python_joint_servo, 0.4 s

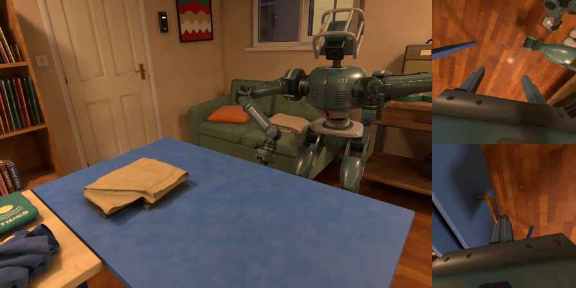R joints 88 32 -116 98 -131 58 -2, 549 -145 683, 51 -4 -86, -86 4 -52, 0. L joints 123 60 -111 127 107 -87 -18, 350 232 884, 0 1 -100, -99 -15 0, 80. Torso joints 241. Base. Camera 1533 423 1311, -71 -59 -37, -62 78 -6
right.servo_j([1.537, 0.553, -2.030, 1.706, -2.288, 1.013, -0.028])
right.gripper.move(0.000)
left.servo_j([2.140, 1.052, -1.938, 2.213, 1.863, -1.526, -0.317])
left.gripper.move(0.080)
torso.move(0.241)
base.move(0.000, 0.000, 0.000)

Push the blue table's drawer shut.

right.servo_j([1.536, 0.533, -2.017, 1.635, -2.270, 0.988, -0.067])
left.servo_j([2.138, 1.052, -1.938, 2.212, 1.862, -1.526, -0.318])
